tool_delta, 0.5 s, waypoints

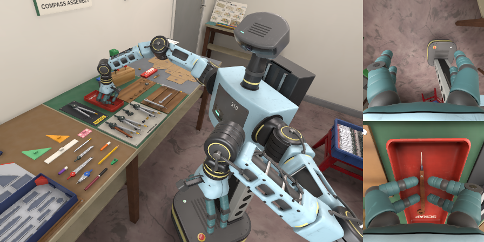R -334 731 1019, 0 100 0, -44 0 -90, 14, tips 19 -16 109, 19 14 109, -19 14 109, -19 -14 109. L 117 507 302, 0 100 0, -40 0 92, 112, tips 19 66 131, 19 -66 131, -19 -66 131, -19 66 131. Base. Camera 731, 7 62 78, 99 -11 0

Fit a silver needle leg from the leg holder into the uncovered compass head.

R522478470500500483499t500501500i500500500m500501500r500499500 L500500500501500500500i500500500 B500500500
